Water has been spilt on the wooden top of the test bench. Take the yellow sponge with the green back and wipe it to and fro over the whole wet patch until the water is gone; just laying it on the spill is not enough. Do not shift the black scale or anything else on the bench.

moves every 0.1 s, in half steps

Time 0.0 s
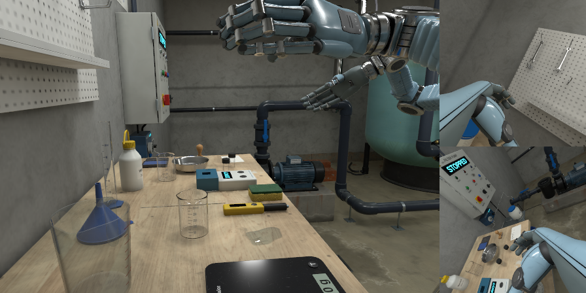C512 R581506494415529457471543586108t516523626i525655627m507655627r489656622l472656603e682515518 L513482363424534555564523573108t516477626i525345627m507345627r489344622l472344603e586508300

hold
R492504495504496498500
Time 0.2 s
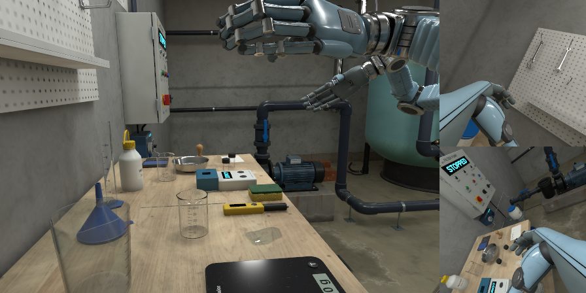C512 R581507493415529457471543586108t516523626i525655627m507655627r489656622l472656603e682515518 L513482363424534555564523573108t516477626i525345627m507345627r489344622l472344603e586508300

R479512488509488495500
R466520480515482489500
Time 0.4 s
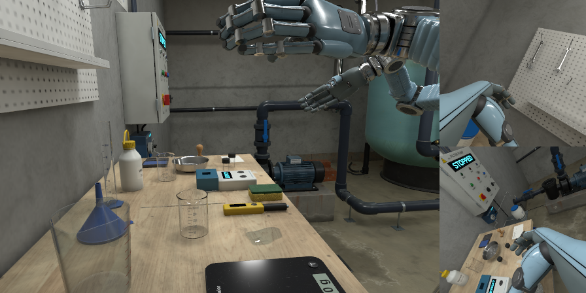C512 R578508492418533453467540586108t516523626i525655627m507655627r489656622l472656603e681515518 L513482363424534555564523573108t516477626i525345627m507345627r489344622l472344603e586508300

R458526476519478488500
R457528471523476488500
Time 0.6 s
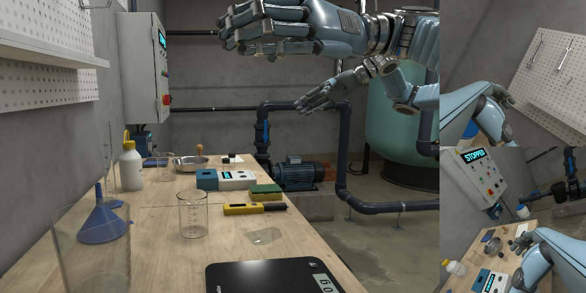C512 R574512489424541449462535586108t516523626i525655627m507655627r489656622l472656603e678515518 L513482363424534555564523573108t516477626i525345627m507345627r489344622l472344603e586508300

R457530471524474486500
R457530471525474487500
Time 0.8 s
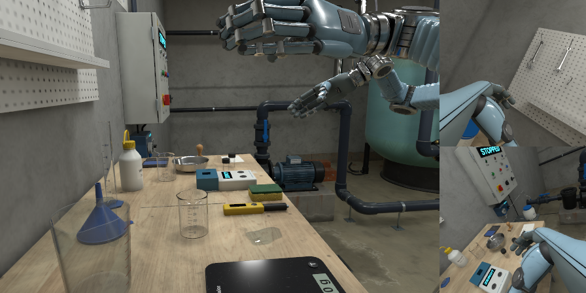C512 R569516485432550446455529584108t516523626i525655627m507655627r489656622l472656603e674515517 L513482363424534555564523574108t516477626i525345627m507345627r489344622l472344603e586508300

R459530470525476488500
R461530470525476488500
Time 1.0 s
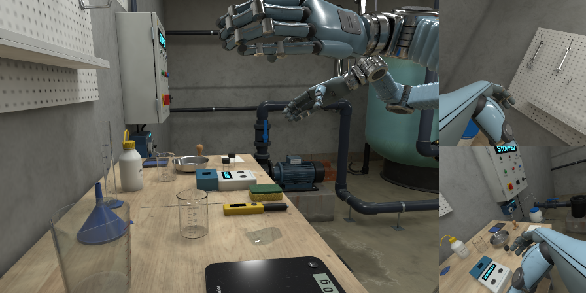C512 R565519482439558446448523582108t516523626i525655627m507655627r489656622l472656603e669514517 L513482363424534555564523573108t516477626i525345627m507345627r489344622l472344603e586508300

R463530472525476488500
R465530472525476490500
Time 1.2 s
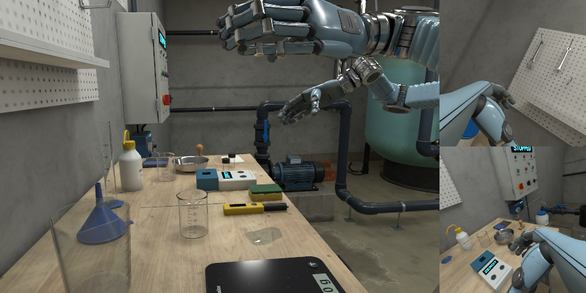C512 R561523479447566446441517579108t516523626i525655627m507655627r489656622l472656603e666514516 L513482363424534555564523574108t516477626i525345627m507345627r489344622l472344603e586508300

R465530472527476491500
R467532470527476491500
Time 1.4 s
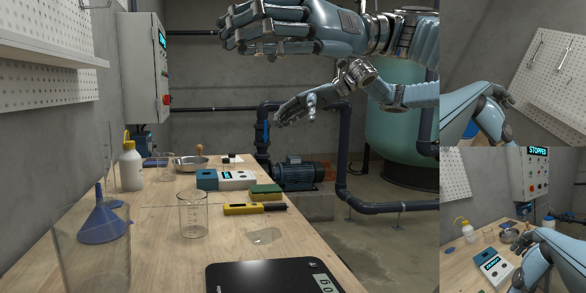C512 R557527476455573449435512575108t516523626i525655627m507655627r489656622l472656603e662513515 L513482363424534555564523573108t516477626i525345627m507345627r489344622l472344603e586508300

R469530473527478491500
R470530475527478491500
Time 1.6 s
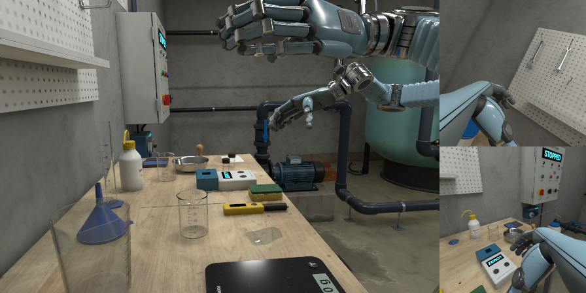C512 R554531473462580453429507570108t516523626i525655627m507655627r489656622l472656603e658512513 L513482363424534555564523573108t516477626i525345627m507345627r489344622l472344603e586508300

R471530473527478491500
R473530473529478493500
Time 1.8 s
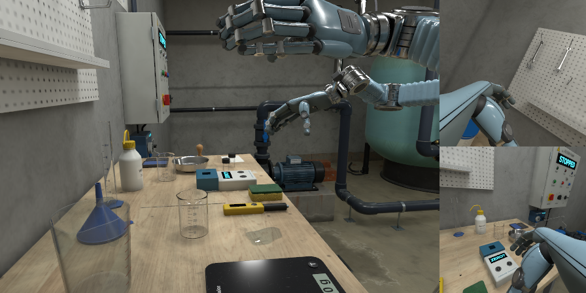C512 R551535470468586459423502564108t516523626i525655627m507655627r489656622l472656603e654512512 L513482363424534555564523573108t516477626i525345627m507345627r489344622l472344603e586508300

R475532473529478493500
R474532475527478493500
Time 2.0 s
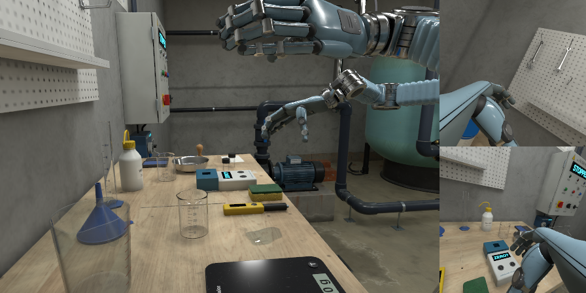C512 R549539468474591466418498557108t516523626i525655627m507655627r489656622l472656603e651511510 L513482363424534555564523573108t516477626i525345627m507345627r489344622l472344603e586508300

R476530477527478493500
R478530476529478493500
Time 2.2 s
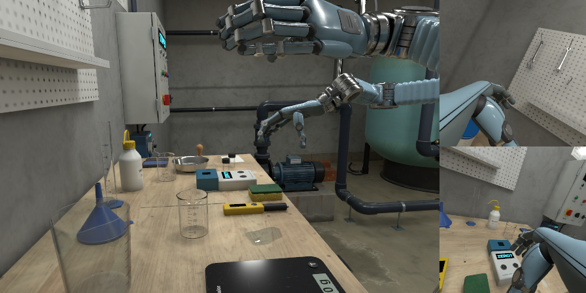C512 R546542466480594474413495549108t516523626i525655627m507655627r489656622l472656603e647510509 L513482363424534555564523573108t516477626i525345627m507345627r489344622l472344603e586508300

R478530478529478493500
R478530478529478493500
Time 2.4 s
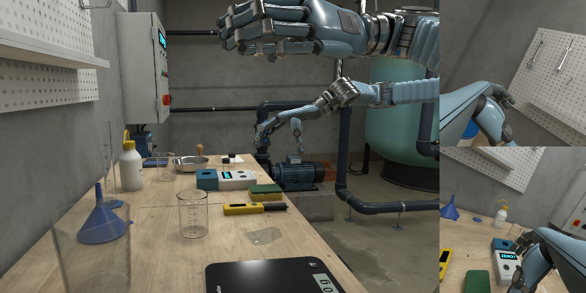C512 R544546464484597483409492541108t516523626i525655627m507655627r489656622l472656603e644509507 L513482363424534555564523574108t516477626i525345627m507345627r489344622l472344603e586508300

R480530480529480493500
R482530482529480495500
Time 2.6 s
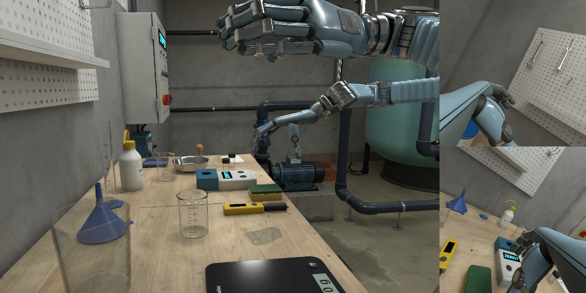C512 R542549462488599493406491532108t516523626i525655627m507655627r489656622l472656603e641508505 L513482363424534555564523573108t516477626i525345627m507345627r489344622l472344603e586508300

R484530482529478495500
R484530482529478493500
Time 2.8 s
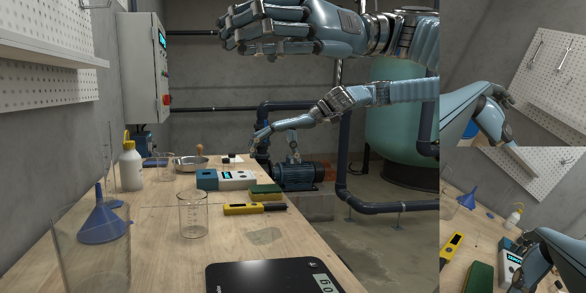C512 R540553460490599504403490523108t516523626i525655627m507655627r489656622l472656603e638508503 L513482363424534555564523573108t516477626i525345627m507345627r489344622l472344603e586508300

R484530484531480493500
R485530484531480495500
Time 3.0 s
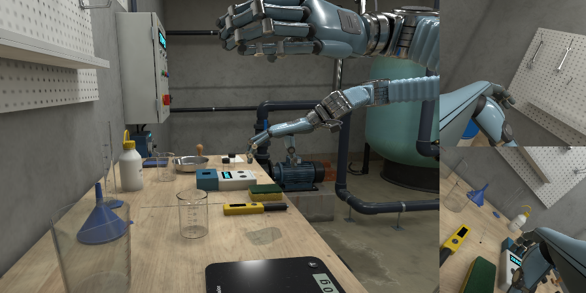C512 R538556459492599515402490514108t516523626i525655627m507655627r489656622l472656603e635507500 L512482363424534555564523574108t516477626i525345627m507345627r489344622l472344603e586508300

R485530484529480495500
R487528487529480495500
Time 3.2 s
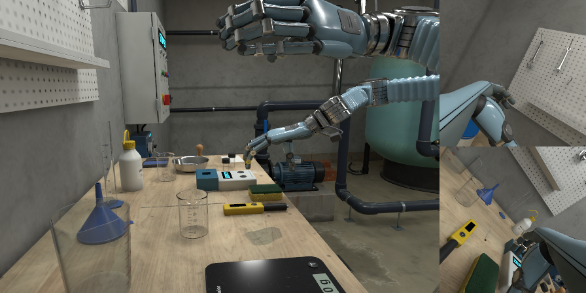C512 R536559458493597525401491505108t516523626i525655627m507655627r489656622l472656603e632506498 L513482363424534555564523573108t516477626i525345627m507345627r489344622l472344603e586508300

R489530489529480495500
R491524491526482497500
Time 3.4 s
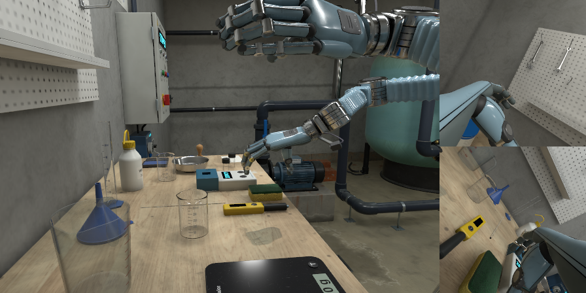C512 R535563457492593535400493497108t516523626i525655627m507655627r489656622l472656603e630506496 L512482363424534555564523573108t516477626i525345627m507345627r489344622l472344603e586508300

R493520493521486496500
R496512496512492497500
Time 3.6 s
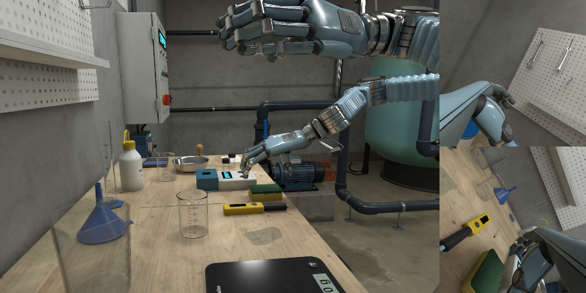C512 R534565457492591541400495492108t516523626i525655627m507655627r489656622l472656603e628505494 L513482363424534555564523573108t516477626i525345627m507345627r489344622l472344603e586508300

hold
hold
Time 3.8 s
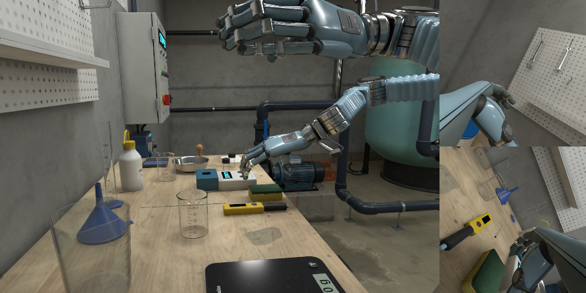C512 R534565457492590542400495491108t516523626i525655627m507655627r489656622l472656603e628505493 L512482363424534555564523573108t516477626i525345627m507345627r489344622l472344603e586508300

hold
hold
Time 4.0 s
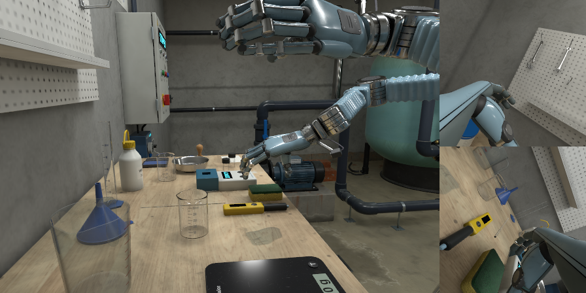C512 R534565457492590542400495491108t516523626i525655627m507655627r489656622l472656603e628505493 L513482363424534555564523573108t516477626i525345627m507345627r489344622l472344603e586508300

R498520500
R498538498
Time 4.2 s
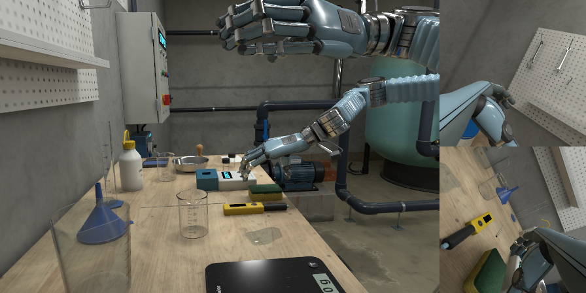C512 R534566457492590542400495492108t516523626i525655627m507655627r489656622l472656603e628506493 L513482363424534555564523573108t516477626i525345627m507345627r489344622l472344603e586508300

R498546498e501538494
R500544498
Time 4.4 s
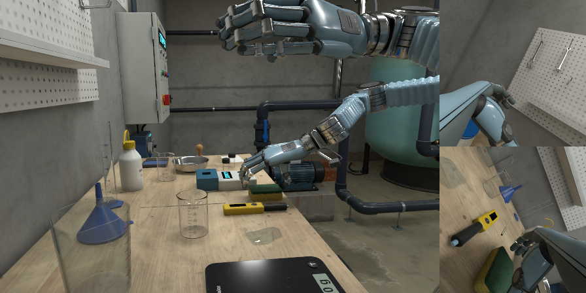C512 R534573456492590542400495492108t516523626i525655627m507655627r489656622l472656603e628510492 L512482363424534555564523573108t516477626i525345627m507345627r489344622l472344603e586508300

R502536500
R500524500
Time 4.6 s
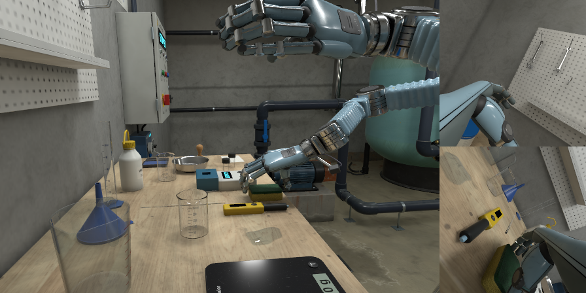C512 R534576457492590542400495492108t516523626i525655627m507655627r489656622l472656603e628513492 L513482363424534555564523573108t516477626i525345627m507345627r489344622l472344603e586508300

R500512500
R502504500500498500500
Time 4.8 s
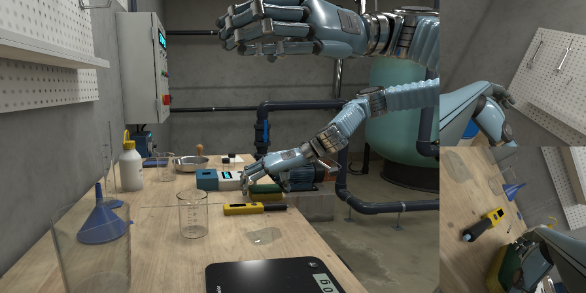C512 R534577456492590542400495491108t516523626i525655627m507655627r489656622l472656603e628514491 L512482363424534555564523573108t516477626i525345627m507345627r489344622l472344603e586508300

R502500500
hold
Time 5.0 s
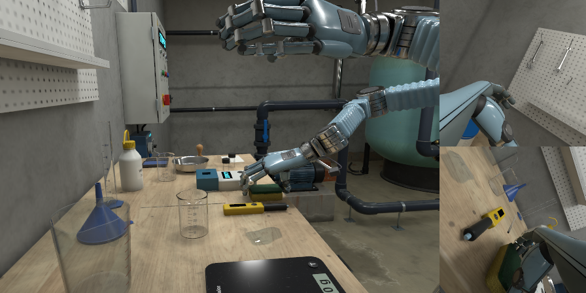C512 R534577456492590542401495491108t516523626i525655627m507655627r489656622l472656603e628514492 L513482363424534555564523573108t516477626i525345627m507345627r489344622l472344603e586508300

Rt500505500i500494500m500494500r500494500l500497503
Rt500509502i500488500m500488500r500488500l500491503
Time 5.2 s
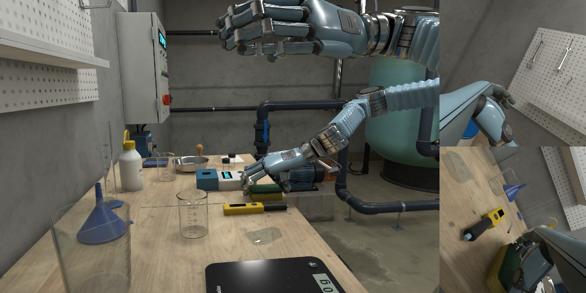C512 R534577456492590542401495491108t516526627i525651628m506651627r489652622l472654605e628514492 L512482363424534555564523573108t516477626i525345627m507345627r489344622l472344603e586508300

Rt500510501i500488500m500488500r500488500
Rt500510500i500488500m500488500r500488500l500489500
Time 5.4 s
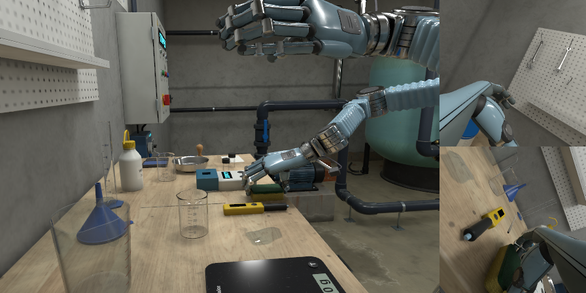C512 R534577456492590542401495491093t516532628i525642627m506643627r489643622l472646607e628514492 L513482363424534555564523573108t516477626i525345627m507345627r489344622l472344603e586508300

Rt500511500i500495500m500495500r500495500l500496499
Ri500495500m500495500r500496500l500496499
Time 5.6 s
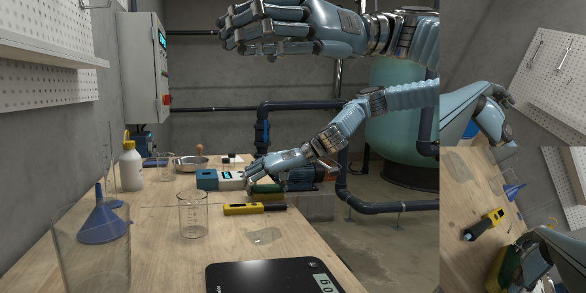C512 R534577456492590542401495491087t516536629i525639627m506639627r489639622l472642606e628514491 L513482363424534555564523573108t516477626i525345627m507345627r489344622l472344603e586508300

Rt500499500i500499500m500499500r500496500l500496500
Rt500500499i500497501m500498500r500495500l500495500
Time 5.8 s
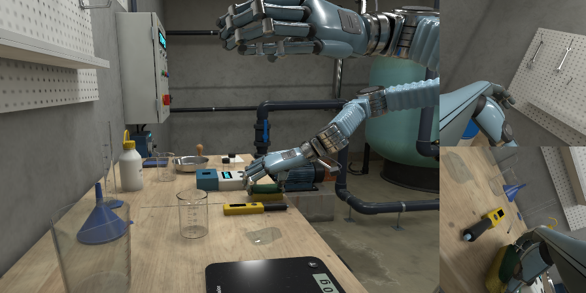C512 R534577456492590542401495491085t516537628i525639627m506639627r489637622l472640606e628514492 L513482363424534555564523573108t516477626i525345627m507345627r489344622l472344603e586508300

R500498500t500502500i500496501
R500488500
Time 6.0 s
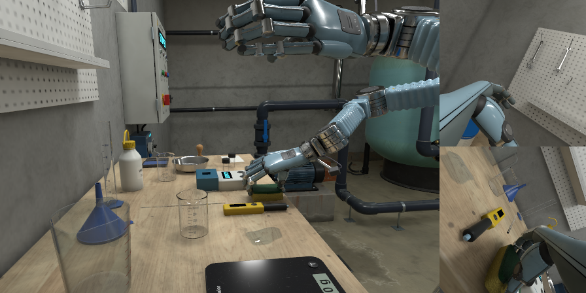C512 R534577456492590542401495491085t516536628i525637628m506638627r489635622l472637606e628514492 L512482363424534555564523573108t516477626i525345627m507345627r489344622l472344603e586508300

R502476500m500498500 L502498500
R502460502i500497500r500499500l500499500
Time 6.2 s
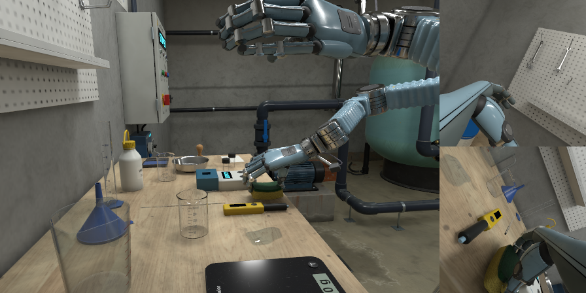C512 R534573456492590542401495491083t516537628i525637628m506638627r489634622l472637606e628512492 L513482363424534555564523573108t516477626i525345627m507345627r489344622l472344603e586508300

R500448502
R500454500r500499500
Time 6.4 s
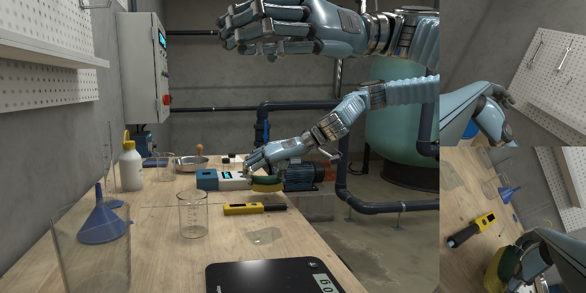C512 R534567456491590542401495491083t516537628i525636628m506637627r489634622l472636606e628509493 L513482363424534555564523573108t516477626i525345627m507345627r489344622l472344603e586508300

R500468500t500503500m500498500
R500482500
